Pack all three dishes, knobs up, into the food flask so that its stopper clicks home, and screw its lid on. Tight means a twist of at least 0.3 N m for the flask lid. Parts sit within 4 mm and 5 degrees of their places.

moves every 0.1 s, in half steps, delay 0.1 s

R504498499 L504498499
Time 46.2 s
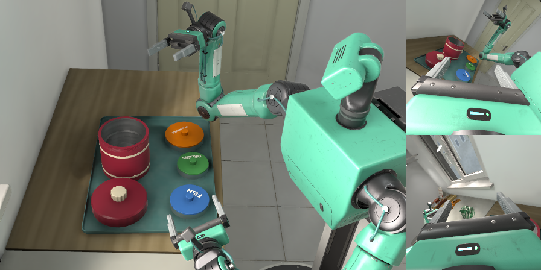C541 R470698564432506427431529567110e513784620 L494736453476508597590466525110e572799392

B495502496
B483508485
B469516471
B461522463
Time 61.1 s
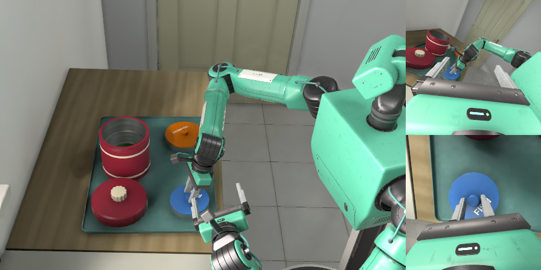C541 R493808524474596490467501594036e522756622 L510736465488508599593466514110e579800395

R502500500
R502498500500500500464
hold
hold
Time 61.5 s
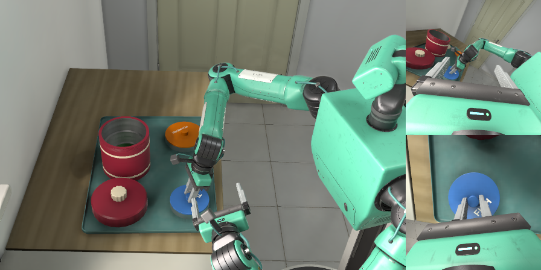C541 R493809524474596490467501594027e522756622 L510736465488508599593466514110e579800395

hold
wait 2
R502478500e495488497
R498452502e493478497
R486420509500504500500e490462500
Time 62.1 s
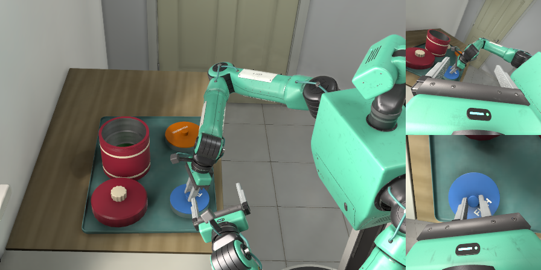C541 R493806525474596490467501594027e522756622 L509736465488508599593466514110e579799395

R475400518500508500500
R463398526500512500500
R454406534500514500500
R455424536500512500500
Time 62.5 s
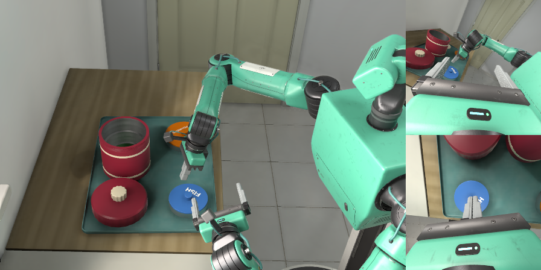C541 R487787529474596492473500596000e521747624 L510736465488508599593466514110e579799395

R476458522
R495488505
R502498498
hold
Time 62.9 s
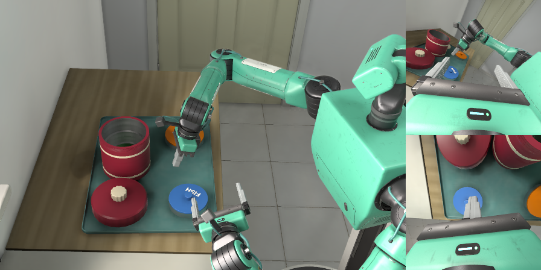C541 R482780533473596493477501597000e521743626 L510736466488508599593466514110e579799395

R506500499500500500540
R513512493500498500540
R520526488500496500536
R530546477500494500500
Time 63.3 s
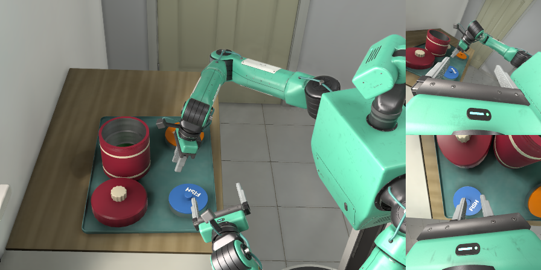C541 R483782532474596493476501597045e521744626 L510736466488508599593466514110e579799395

R539560471500492502500
R541570471502492502500
R536570476502494500500
R523556485500494500500
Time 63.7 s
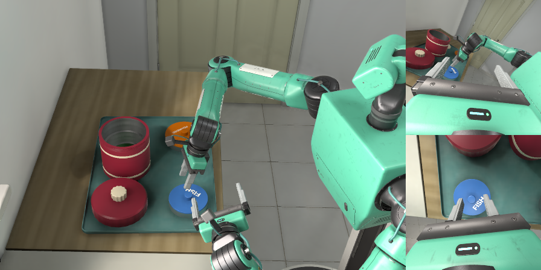C541 R490795527473596492471500596048e521749624 L510736465488508599593466514110e579799395

R513540493
R505518497
R504504499500498500500
hold
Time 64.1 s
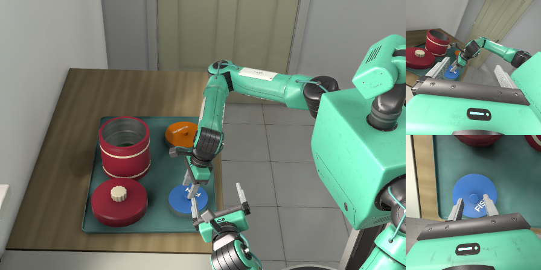C541 R492802525474596491469500595048e521754622 L510736466488508599593466514110e579799395

hold
R502510500
R502522500500500500495
R502528502
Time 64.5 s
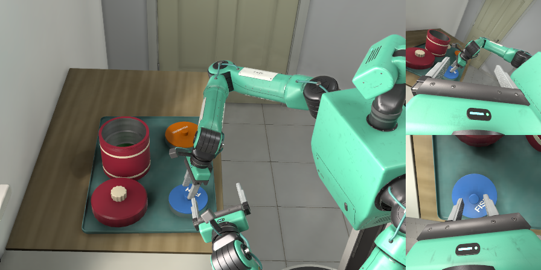C541 R492804525474596491468500595048e521754623 L510736465488508599593466514110e579799395

R502526502500500500489
R502520502
R502510500
hold
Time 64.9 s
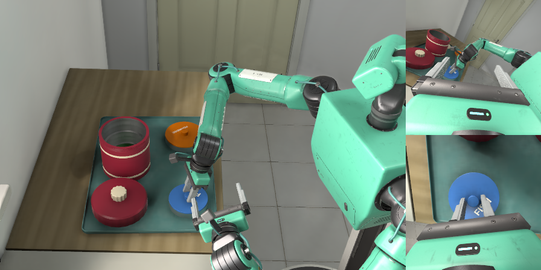C541 R492809525474596491468500595036e522756623 L510736465488508599593466514110e579799395

hold
R502498500500500500464
hold
hold
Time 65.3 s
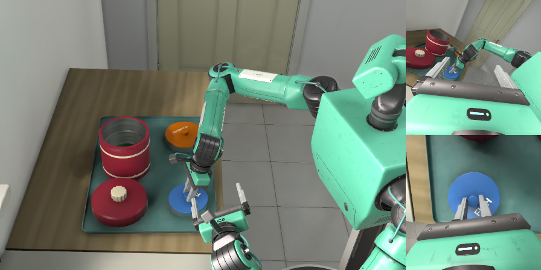C541 R492809525474596491468500595027e522756623 L510736465488508599593466514110e579799395

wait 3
R500478500
R498454500500502500500e491480498
R491422504500504500500e488464501
R482400512500508502500
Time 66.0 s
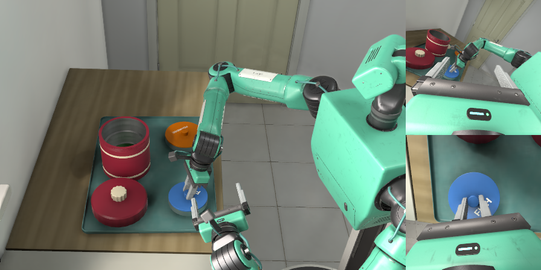C541 R491805526474596491469500595027e522754623 L509736465488508599593466514110e579799395

R470394521500510502500
R461398529500512500500
R449406538500514500500
R442414545498514500500
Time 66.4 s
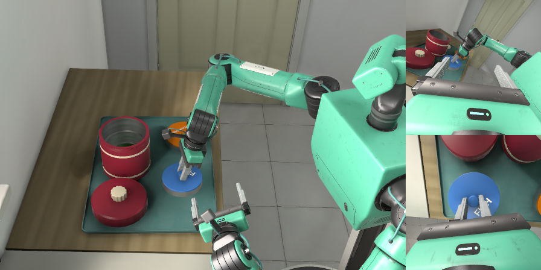C541 R485785530474596493475500597027e520746624 L510736465488508599593466514110e579800395

R435422551498514502500
R432428554500514502500
R426438557500514502500
R425448559500514500500
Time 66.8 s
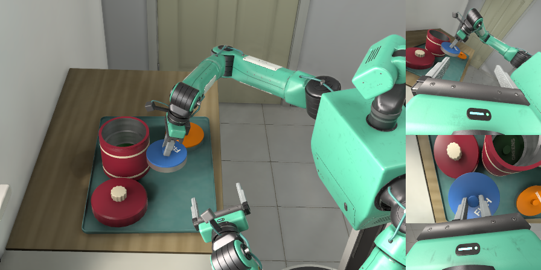C541 R472769541473596496485500599027e521740627 L510736466488508599593466514110e579800395

R421454562500514500500e498480500
R419462562500514502500e495480497
R416472565500516502500
R418486565502514502500
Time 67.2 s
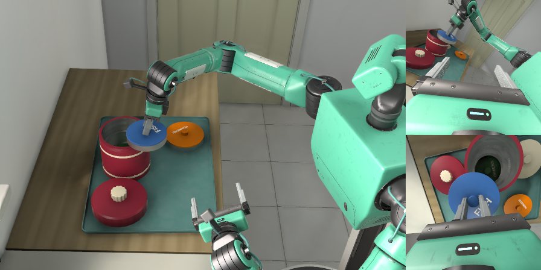C541 R454760554473596498495501600027e522735628 L510736466488508599593466514110e579799395

R423508560502512502500
R435528551500510502500
R460538533
R486536513
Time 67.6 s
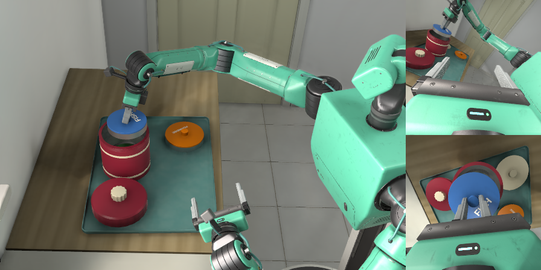C541 R437761566473596501504500600027e520735626 L509736465488508599593466514110e579800395

R500520502
hold
hold
hold
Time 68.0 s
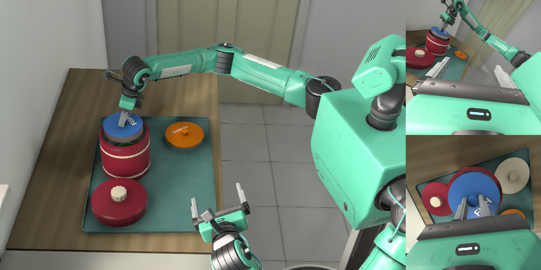C541 R435767568473596501505500600027e521737626 L510736466488508599593466514110e579800395

hold
hold
R505496497
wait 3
R503512497
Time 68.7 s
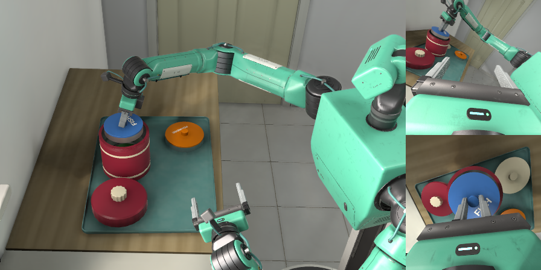C541 R435767568473596501505500600027e521737626 L510736466488508599593466514110e579800395

R503532497
R504550499
R504560499
R504566499
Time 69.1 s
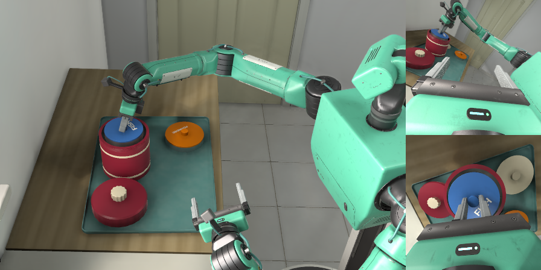C541 R435774568473596501505500600027e521739627 L510736466488508599593466514110e579800395

R504564499
R504556499
R506546499
R504534499502500502500
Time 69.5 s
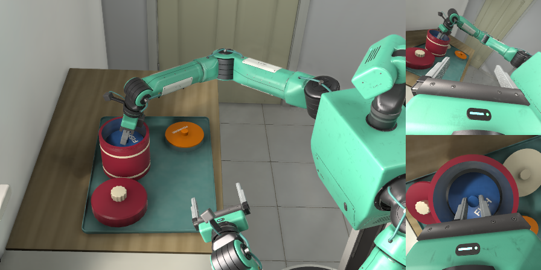C541 R435788568473596501505501600027e523744627 L510736466488508599593466514110e579800395

R504522499
R503510497
hold
hold
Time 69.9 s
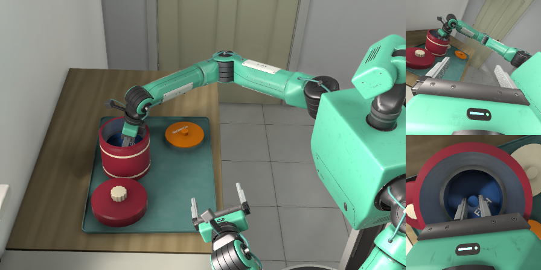C541 R435794568472596502505500600027e523746627 L510736466488508599593466514110e579800395

R504496499500500500521
hold
hold
hold
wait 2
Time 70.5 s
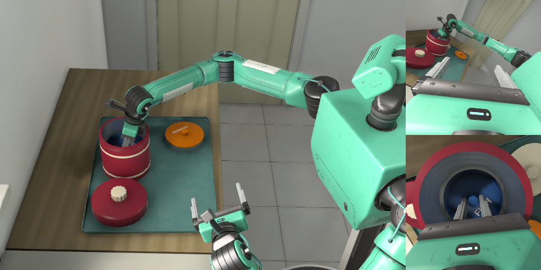C541 R435794568473596501505500600039e523746627 L510736466488508599593466514110e579800395

R502494498
R502478500500504502500
R504454501501506504500
R512422508501508506500
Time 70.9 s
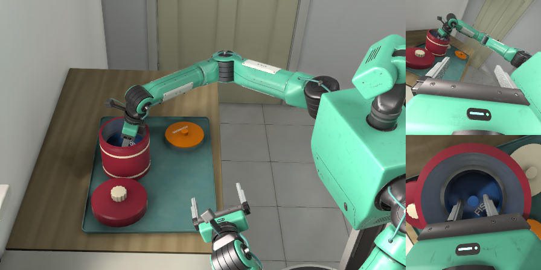C541 R435793568472596502506500600048e523746627 L510736466488508599593466514110e579800395

R524404515501510506500
R543406530501512506500e523464530
R563422544501512506500
R578450557501512506500
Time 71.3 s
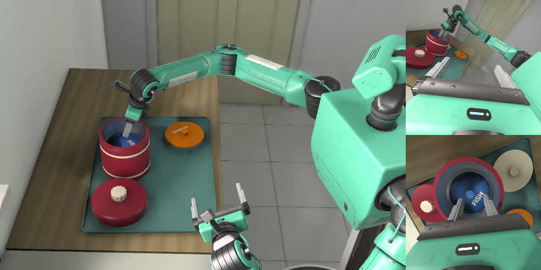C541 R440776571468595505513499599048e526740632 L510736465488508599593466514110e579800395

R587480563501512504500
R592510566501512504500
R592528564501510506500
R587544563503510505500
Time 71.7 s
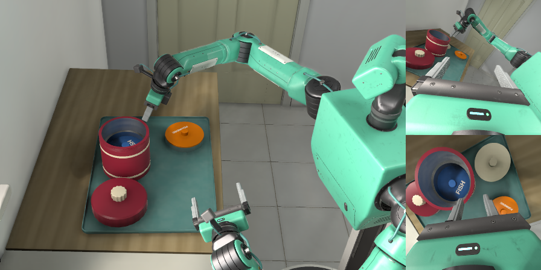C541 R457770584465593508522500598048e542735645 L510736466488508599593466514110e579800395

R583552560503512503500
R577562555501512504500
R573568552501512506500
R567576547501512506500
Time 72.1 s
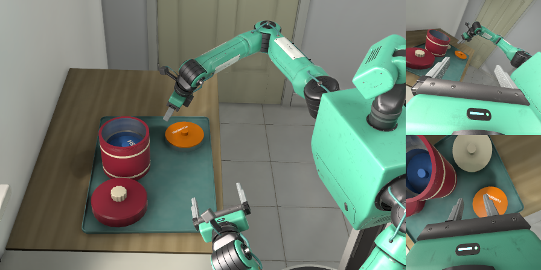C541 R474782597462592512530499596048e563729655 L510736466488508599593466514110e579800395

R558578541501510506500
R541570528501508506500
R521552514503508503500
R509526504
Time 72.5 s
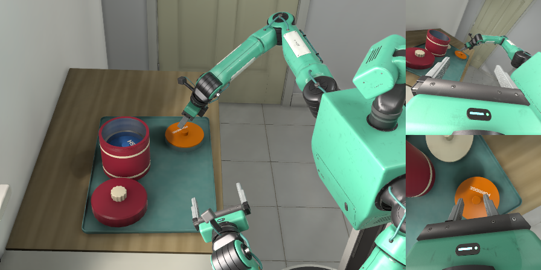C541 R485798606459590516537500593048e574723658 L510736466488508599593466514110e579800395

R504508499
hold
hold
hold
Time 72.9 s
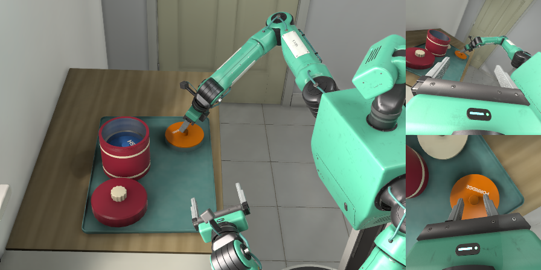C541 R486802606459589518539500592048e574723658 L510736466488508599593466514110e579800395

hold
R500498500
hold
R502496500
